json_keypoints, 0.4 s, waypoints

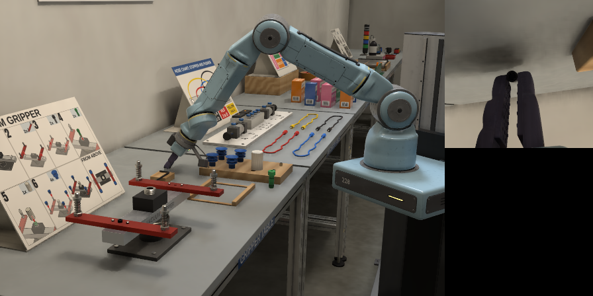R 537 -465 4, 35 -45 -82, 78 63 0, 8. Base. Camera 1389 1082 511, -55 -80 -25, -83 56 1
{"arm": {"points": [494.9, -411.3, 102.8, 526.2, -473.7, 4.1, 548.4, -455.9, 4.0]}, "base": [0.0, 0.0, 0.000]}

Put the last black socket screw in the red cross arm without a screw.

{"arm": {"points": [504.1, -404.9, 140.4, 539.2, -457.4, 37.9, 553.6, -443.5, 37.7]}}
